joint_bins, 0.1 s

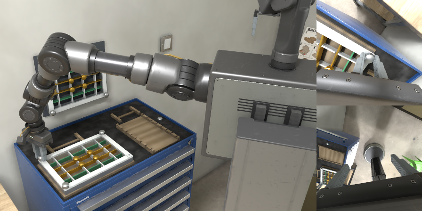R joints 143 -10 -117 69 -79 61 162, 489 12 497, 0 0 -100, 0 -100 0, 110. L joints 39 107 -108 77 -24 25 60, 60 802 48, 0 0 -100, 24 97 0, 23. Torso joints 931. Base. Camera -797 114 850, 85 22 -49, 26 -96 3

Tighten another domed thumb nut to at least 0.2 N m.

128 128 128 128 128 127 128 255 119 127 131 129 134 128 90 1 129 128 128 128
